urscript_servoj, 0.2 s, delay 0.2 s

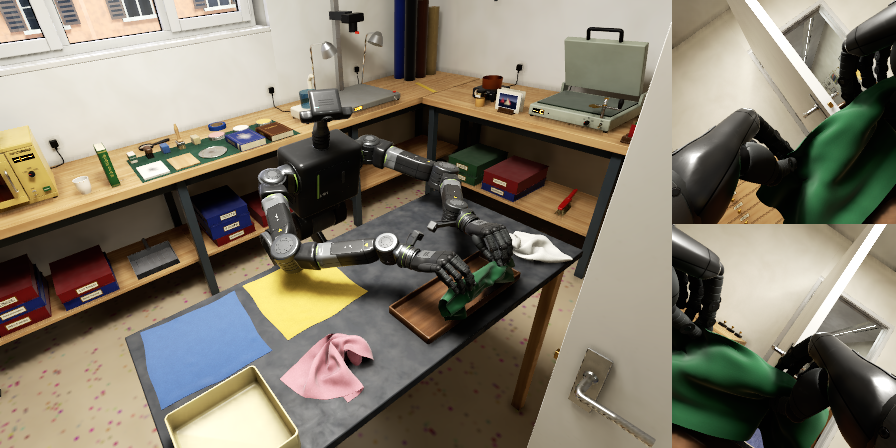R joints 84 24 -66 72 -2 -31 70, 801 -85 127, 78 20 -59, 58 14 81, 27, tips 12 20 124, 23 62 127, 3 62 127, -13 51 122, -28 53 109. L joints 90 22 -76 71 -5 -33 80, 799 55 127, 78 -20 -59, -58 14 -80, 0, tips 17 -37 124, 20 -52 126, 5 -49 126, -13 -47 122, -27 -49 110. Torso joints 175. Base. Camera 1252 -754 823, -70 46 -54, 59 80 -8
servoj([1.4668, 0.4208, -1.1532, 1.2544, -0.0331, -0.5339, 1.2138]) # right
rq_move(184) # right
set_thumb([0.012, 0.020, 0.124]) # right
set_index([0.023, 0.062, 0.127]) # right
set_middle([0.003, 0.062, 0.127]) # right
set_ring([-0.013, 0.051, 0.122]) # right
set_little([-0.028, 0.053, 0.109]) # right
servoj([1.5621, 0.3856, -1.3259, 1.2349, -0.0792, -0.5795, 1.3986]) # left
rq_move(255) # left
set_thumb([0.017, -0.037, 0.124]) # left
set_index([0.020, -0.052, 0.126]) # left
set_middle([0.005, -0.049, 0.126]) # left
set_ring([-0.013, -0.047, 0.122]) # left
set_little([-0.027, -0.049, 0.110]) # left
set_torso([0.175])
set_base([0.000, 0.000, 0.0000])

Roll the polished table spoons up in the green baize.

servoj([1.4133, 0.4194, -1.1231, 1.2684, -0.1026, -0.5271, 1.2377]) # right
rq_move(223) # right
set_thumb([0.017, 0.047, 0.117]) # right
set_index([0.020, 0.043, 0.121]) # right
set_middle([0.004, 0.052, 0.123]) # right
set_ring([-0.012, 0.051, 0.121]) # right
servoj([1.5162, 0.3887, -1.3027, 1.2533, -0.1456, -0.5848, 1.4224]) # left
set_thumb([0.018, -0.059, 0.116]) # left
set_index([0.020, -0.037, 0.120]) # left
set_middle([0.005, -0.042, 0.122]) # left
set_base([0.000, 0.000, 0.0001])
